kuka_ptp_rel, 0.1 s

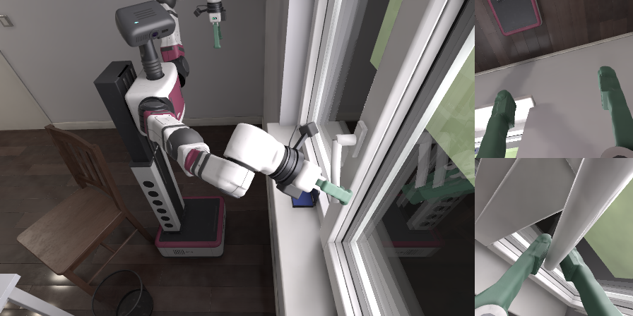R joints 82 74 18 -124 75 -81, 579 -583 1279, 83 -7 -56, 29 -80 52, 9. L joints 16 147 100 -31 97 -170, 274 292 1269, 0 0 -100, 0 100 0, 100. Torso joints 749. Camera 410 -876 1675, -6 71 -70, 100 2 -6

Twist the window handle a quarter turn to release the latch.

R: PTP_REL {A1 0.43, A2 0.01, A3 0.19, A4 -1.06, A5 -0.97, A6 -1.51}
R: GRIP(1.4)
L: PTP_REL {A1 0.06, A2 -0.13, A3 0.01, A4 -0.10, A5 0.05, A6 0.06}
